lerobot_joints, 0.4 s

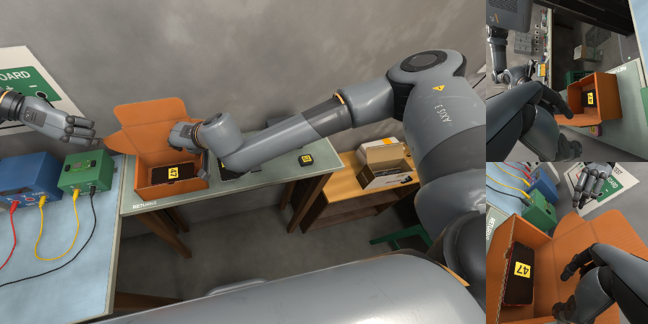R joints 78 48 -99 117 13 -43 64, 526 66 139, 38 -1 -93, 50 84 19, 21, tips 17 20 124, 26 72 125, 6 44 75, -13 40 67. L joints 35 58 -19 62 -68 98 34, 578 308 201, 45 -43 -78, 69 72 0, 21, tips 17 -20 123, 26 -72 125, 6 -44 75, -13 -40 67. Torso joints 728. Base. Head -12 55. Camera 121 -15 619, 56 -11 -82, -20 -98 0
{"right_j1.pos": 77.9, "right_j2.pos": 47.9, "right_j3.pos": -99.5, "right_j4.pos": 117.4, "right_j5.pos": 13.4, "right_j6.pos": -42.9, "right_j7.pos": 63.5, "right_grip.pos": 22, "right_thumb_x.pos": 16.8, "right_thumb_y.pos": 20.5, "right_thumb_z.pos": 123.8, "right_index_x.pos": 25.8, "right_index_y.pos": 71.9, "right_index_z.pos": 124.9, "right_middle_x.pos": 5.6, "right_middle_y.pos": 44.1, "right_middle_z.pos": 75.1, "right_ring_x.pos": -13.1, "right_ring_y.pos": 40.0, "right_ring_z.pos": 66.5, "left_j1.pos": 34.8, "left_j2.pos": 57.8, "left_j3.pos": -19.4, "left_j4.pos": 61.7, "left_j5.pos": -67.6, "left_j6.pos": 98.4, "left_j7.pos": 33.7, "left_grip.pos": 22, "left_thumb_x.pos": 17.1, "left_thumb_y.pos": -20.2, "left_thumb_z.pos": 123.5, "left_index_x.pos": 25.8, "left_index_y.pos": -71.9, "left_index_z.pos": 124.7, "left_middle_x.pos": 5.6, "left_middle_y.pos": -43.6, "left_middle_z.pos": 74.9, "left_ring_x.pos": -13.1, "left_ring_y.pos": -40.3, "left_ring_z.pos": 67.2, "t1.pos": 727.8, "forward.pos": 0.0, "left.pos": 0.0, "turn_left.pos": 0.0, "pan.pos": -11.5, "tilt.pos": 55.2}

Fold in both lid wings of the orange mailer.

{"right_j1.pos": 86.2, "right_j2.pos": 63.8, "right_j3.pos": -108.7, "right_j4.pos": 119.2, "right_j5.pos": 13.4, "right_j6.pos": -11.9, "right_j7.pos": 44.6, "right_grip.pos": 23, "right_thumb_x.pos": 16.6, "right_thumb_y.pos": 20.1, "right_thumb_z.pos": 123.8, "right_index_x.pos": 25.7, "right_index_y.pos": 72.3, "right_index_z.pos": 124.9, "right_middle_x.pos": 5.6, "right_middle_y.pos": 44.0, "right_middle_z.pos": 75.0, "right_ring_x.pos": -13.1, "right_ring_y.pos": 40.1, "right_ring_z.pos": 67.0, "left_j1.pos": 34.9, "left_j2.pos": 57.8, "left_j3.pos": -19.4, "left_j4.pos": 61.7, "left_j5.pos": -67.6, "left_j6.pos": 98.4, "left_j7.pos": 33.7, "left_grip.pos": 22, "left_thumb_x.pos": 17.1, "left_thumb_y.pos": -20.9, "left_thumb_z.pos": 123.5, "left_index_x.pos": 25.8, "left_index_y.pos": -72.3, "left_index_z.pos": 124.9, "left_middle_x.pos": 5.6, "left_middle_y.pos": -43.6, "left_middle_z.pos": 74.2, "left_ring_x.pos": -13.1, "left_ring_y.pos": -40.3, "left_ring_z.pos": 66.4, "t1.pos": 727.5, "forward.pos": 0.0, "left.pos": 0.0, "turn_left.pos": 0.0, "pan.pos": -11.4, "tilt.pos": 55.2}
